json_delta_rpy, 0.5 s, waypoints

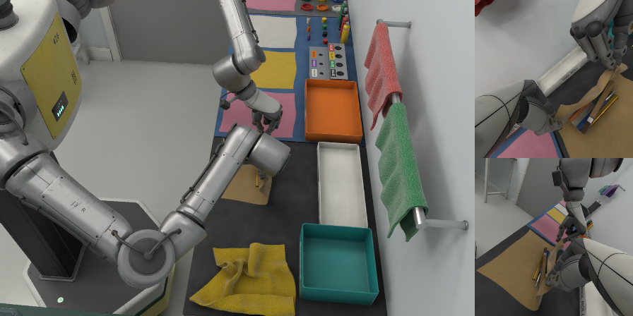R 619 -28 98, 0 2 -100, 5 100 2, 0, tips 17 43 136, 18 57 136, 7 48 68, -11 46 60. L 624 135 77, 2 -1 -100, -99 15 -3, 0, tips 17 -40 136, 18 -54 135, 7 -49 68, -12 -47 60. Base. Camera 608 -766 1036, -5 64 -77, 100 7 0

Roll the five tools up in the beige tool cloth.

{"right": {"position": {"x": -21.9, "y": -1.4, "z": -13.1}, "rotation": {"roll": 0.0, "pitch": 0.1, "yaw": -0.1}, "thumb": {"thumb_x": 2.5, "thumb_y": 22.2, "thumb_z": -8.7}, "index": {"index_x": 3.7, "index_y": -20.5, "index_z": -8.6}, "middle": {"middle_x": 0.0, "middle_y": 0.1, "middle_z": 0.0}, "ring": {"ring_x": 0.0, "ring_y": 0.0, "ring_z": -0.1}}, "left": {"position": {"x": -16.9, "y": -0.1, "z": -8.9}, "rotation": {"roll": 0.1, "pitch": 0.1, "yaw": -0.1}, "thumb": {"thumb_x": 2.8, "thumb_y": -24.0, "thumb_z": -8.7}, "index": {"index_x": 4.0, "index_y": 19.1, "index_z": -9.0}, "middle": {"middle_x": 0.0, "middle_y": 0.8, "middle_z": 0.6}, "ring": {"ring_x": 0.0, "ring_y": -0.1, "ring_z": 0.0}}, "base": {"forward": 0.0, "left": -0.1, "turn_left": 0.0}}
